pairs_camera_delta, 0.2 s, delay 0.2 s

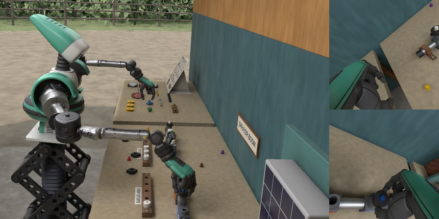R 68 297 1414, -3 96 29, 92 14 -37, 21, tips 14 22 124, 15 71 125, 6 45 63, -10 43 56, -22 42 51. L -102 -69 2376, -4 96 28, -100 -2 -5, 23, tips 15 -20 124, 15 -73 125, 7 -43 74, -10 -40 66, -21 -39 60. Base. Camera 1632, 4 -96 -28

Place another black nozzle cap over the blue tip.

R: position x=+0 y=+1 z=+0 grip=+14 thumb thumb_x=+1 thumb_y=-12 thumb_z=+0 index index_x=+0 index_y=+12 index_z=+0 middle middle_x=+0 middle_y=-1 middle_z=+5 ring ring_x=+0 ring_y=-1 ring_z=+2 little little_x=+0 little_y=-2 little_z=+4 | L: position x=+0 y=+0 z=+0 grip=+1 thumb thumb_x=+0 thumb_y=+0 thumb_z=+0 index index_x=+0 index_y=+0 index_z=+0 middle middle_x=+0 middle_y=+0 middle_z=-1 ring ring_x=+0 ring_y=+1 ring_z=-1 little little_x=-1 little_y=+0 little_z=-1 | base forward=+0 left=+0 turn_left=+0.0
